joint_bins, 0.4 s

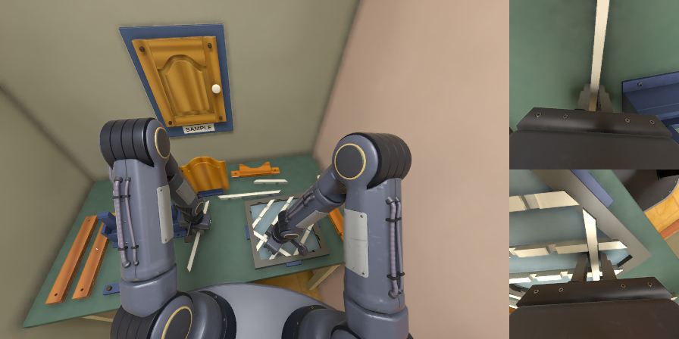R joints -26 52 -5 125 -75 6 36, 343 -26 26, 9 19 -98, -88 48 2, 23. L joints -8 45 -26 122 -30 13 21, 366 276 16, 0 8 -100, -4 100 8, 13. Torso joints 576. Base. Camera 52 9 769, 67 7 -74, 11 -99 0

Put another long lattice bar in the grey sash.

148 113 154 132 144 151 106 54 125 111 130 131 129 143 124 0 128 128 128 128
